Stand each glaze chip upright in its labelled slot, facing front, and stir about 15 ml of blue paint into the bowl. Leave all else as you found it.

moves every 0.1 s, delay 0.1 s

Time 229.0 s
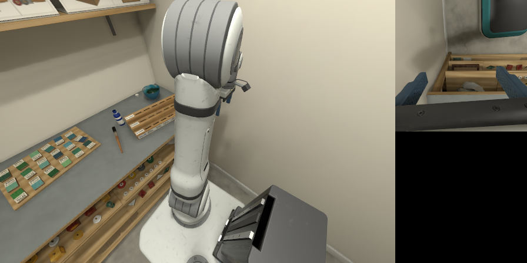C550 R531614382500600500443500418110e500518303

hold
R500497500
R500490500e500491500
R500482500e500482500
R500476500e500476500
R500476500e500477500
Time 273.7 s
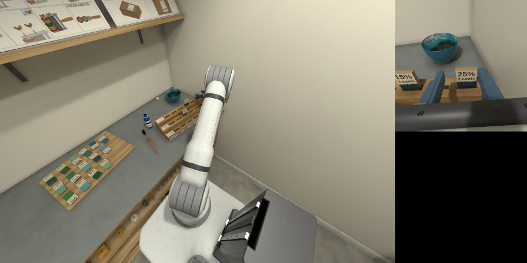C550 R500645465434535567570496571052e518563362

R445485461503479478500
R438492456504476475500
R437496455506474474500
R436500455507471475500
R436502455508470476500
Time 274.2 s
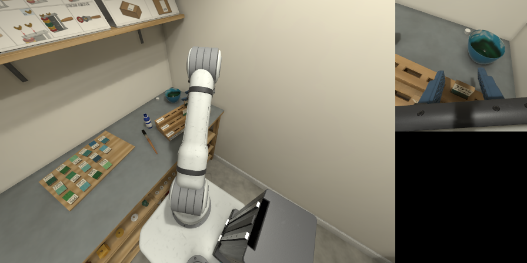C550 R471640445432558544531468589052e503546351

R437504455509468476500
R437505455511467477500
R437506455512466478500
R437508455513464480500
R437509455514463481500
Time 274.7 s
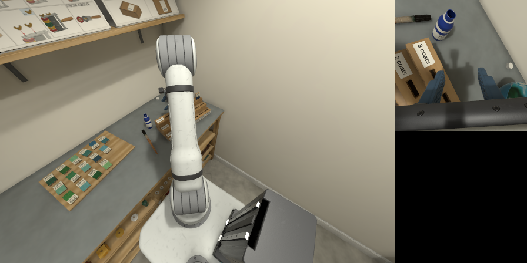C550 R439643422442579521463452579052e485536341

R438510455514462482500
R438510455515462483500
R438511456516461485500
R439513456517460486500
R439515456517459487500
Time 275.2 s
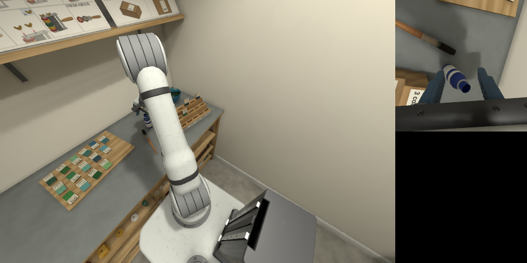C550 R408648400458590510412457521052e466534333

R439516456517459489500
R439517456517460490500
R440520456518460492500
R440522457517460493500
R443526458516462493500
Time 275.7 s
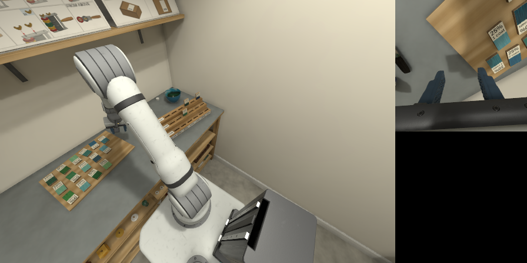C550 R377657377468594513419480445052e447538325

R447529462514465494500
R460530471510474496500
R474527482506483497500
R488520491503492499500
R496512496501497500500
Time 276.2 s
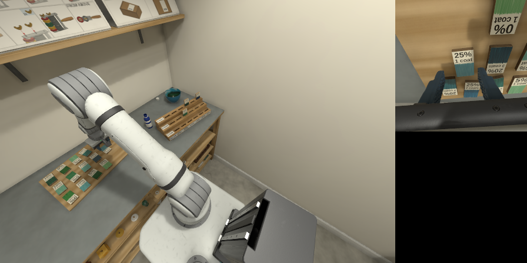C550 R356671362470594516453500412052e429548319

R500505499
hold
hold
hold
R501506500
R501512500
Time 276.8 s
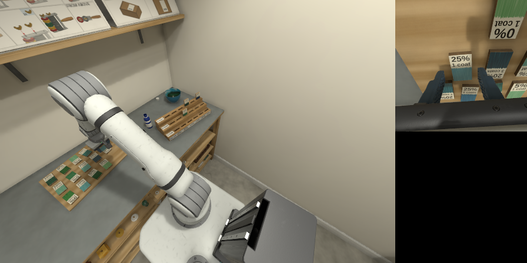C550 R355674362470594516454500411052e427550320

R501517499
R501516499
R501513499
R500508500
R500504500
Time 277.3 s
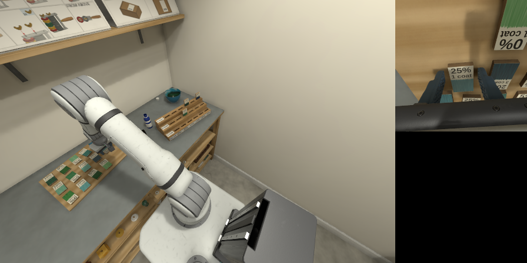C550 R356681362470594516454500411052e424554321

R500501500
hold
hold
R501500500500500500460
R501499500500500500460
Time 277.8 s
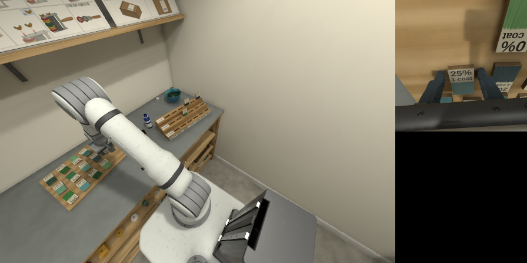C550 R356682362470594516454500411052e424555322

R500499500500500500460
R500500500500500500460
hold
hold
R500499500
R500496500
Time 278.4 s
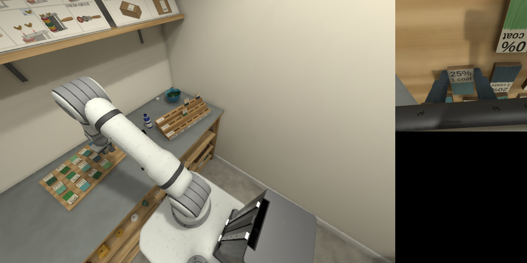C550 R356682362470594516454500411039e424555322

R501490500
R504477502500503502500
R510464506499506503500
R524456513496513504500
R538454522492521504500
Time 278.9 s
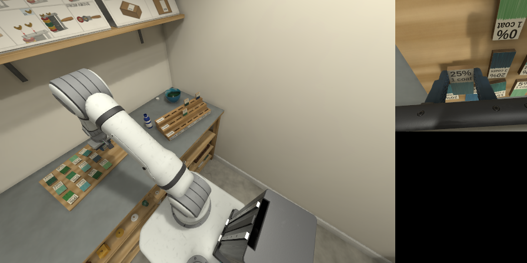C550 R358671363468593517449498414039e428549320

R550458529488528505500
R556463532486532506500
R559470534485535506500
R561473535484536507500
R562477536483537508500
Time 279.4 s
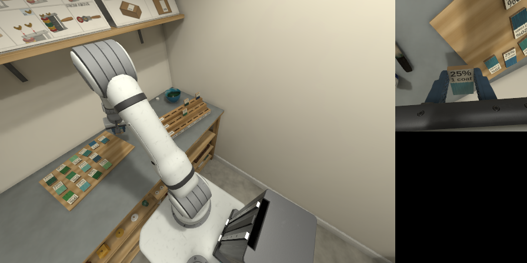C550 R385652378466593513414476455039e449535321

R563480536483537509500
R564483536483537510500
R564484536484538511500
R564486537484538513500
R564487537484537514500
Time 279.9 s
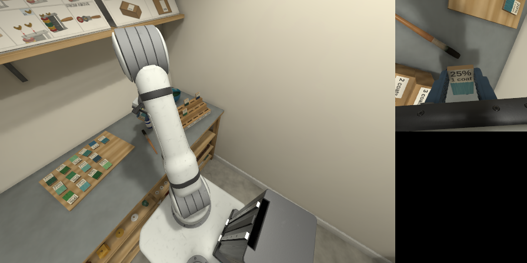C550 R417642397457590511414456526039e469529326

R564489537484536516500
R564491537485536517500
R565493537486535518500
R565494537487534519500
R565496537488533520500
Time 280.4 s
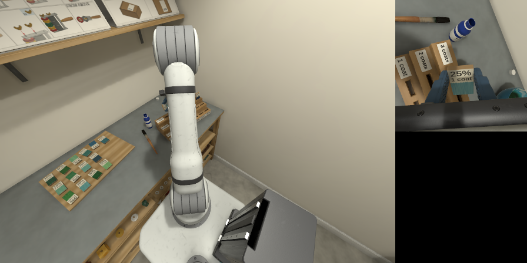C550 R450637415441578521464452580039e487530333

R565498537489532521500
R565501537490531522500
R565503537492530522500
R564506537493528523500
R564509536494526523500
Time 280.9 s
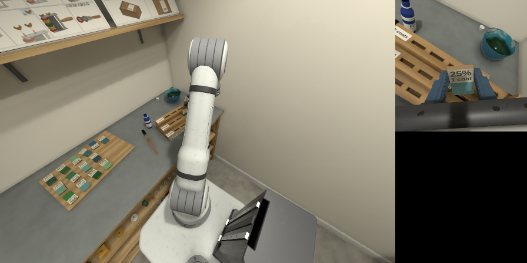C550 R483637434432559544529467590039e505538342

R563516536495524523500
R560522534496523523500
R550530529497519520500
R538536522497514515500
R521538513498508509500
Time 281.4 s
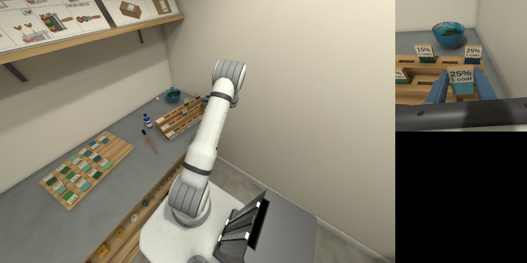C550 R512648451434537566569494572039e524556354

R508534505498503504500
R501523501
R500513500
hold
hold
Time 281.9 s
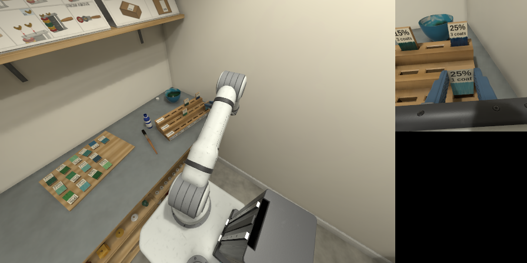C550 R516661453435535568572500569039e529568360

hold
R499501500
R499503500
R499505500
R499505500500500501500
R499505500
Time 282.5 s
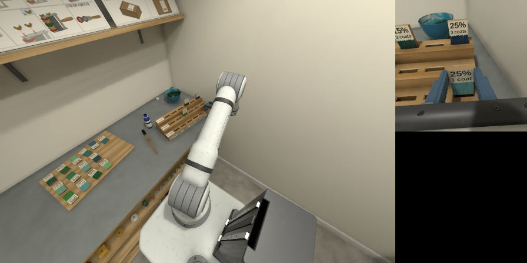C550 R516662453435535568572500569039e529569361

R499506500
R500506500
R500506500
R500508500
R499507500
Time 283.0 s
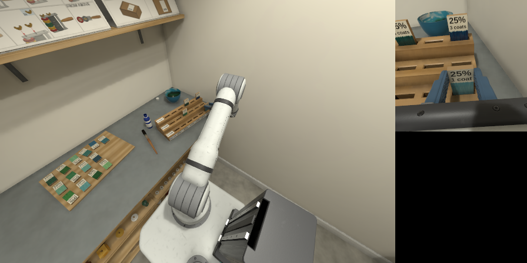C550 R516665453435534568572501569039e530571362

R500506500
R500506499
R500505500
R500503500
hold
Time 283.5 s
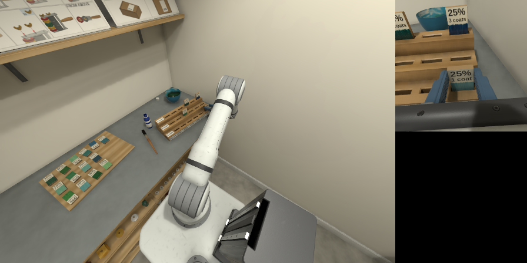C550 R516668453435534568572501569039e530574363

hold
R500500500
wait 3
R500500500500500500510
R500500500500500500509
hold
hold
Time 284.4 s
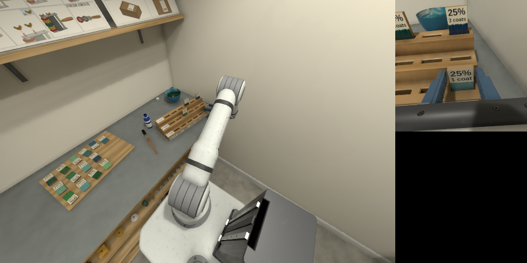C550 R516668453435534568572501569048e530574363

R501499499
R503497497
R505493493
R508486490
R505478488501499498500
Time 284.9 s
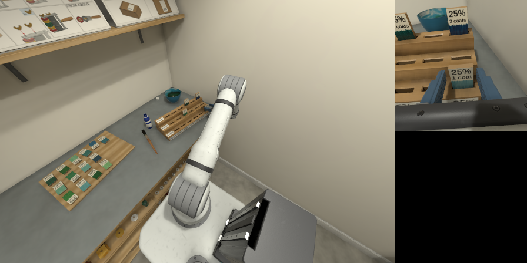C550 R517666451435534568572501569048e531573362

R495471489502496496500
R479468489502492493500
R459469484502486489500
R444472477502481485500
R436478473502477482500
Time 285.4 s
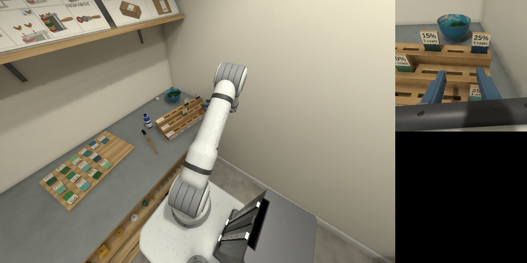C550 R507652444431540560561490578048e526559355

R433485472502475481500
R431490472503473481500
R431493471505472482500
R430496470506470482500
R431498470507470482500
